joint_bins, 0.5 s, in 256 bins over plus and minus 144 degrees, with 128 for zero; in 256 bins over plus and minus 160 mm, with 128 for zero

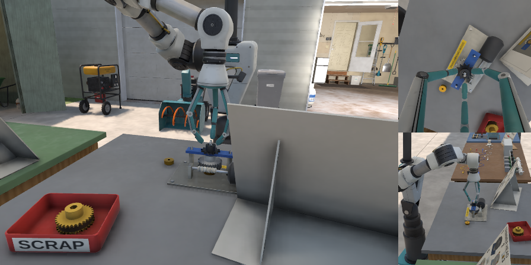R joints 131 14 -109 120 114 -67 87, 451 71 113, 0 0 -100, 99 15 0, 41, tips 0 -27 200, 23 14 200, -23 13 200. Torso joints 245. Base. Camera 1068 274 340, -89 -34 -31, -37 93 3

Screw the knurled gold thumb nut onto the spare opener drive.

127 135 131 133 126 124 100 64 128 127 128 129 128 127 128 128 128 128 128 128 128
